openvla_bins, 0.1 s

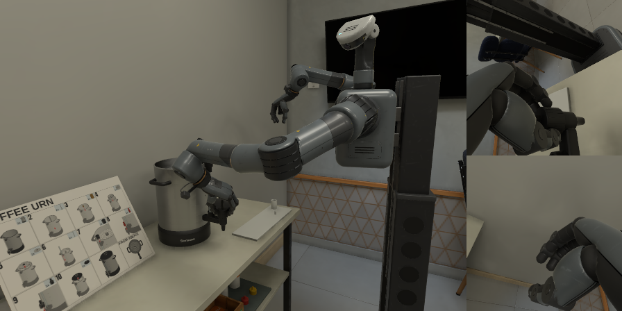R 227 -173 1507, 3 98 21, -66 -14 74, 30, tips 16 23 124, 26 70 125, 6 70 125, -13 40 66. L -37 192 1077, 4 78 62, -100 2 4, 30, tips 17 -22 123, 26 -69 124, 6 -69 125, -13 -42 57. Base. Camera 539, -3 -98 -20

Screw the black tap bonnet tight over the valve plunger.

128 128 128 128 128 128 82 128 128 128 128 128 128 128 128 128 128 128 128 128 128 128 128 128 128 43 128 131 128 128 128 128 128 126 128 128 128 128 128 128 128
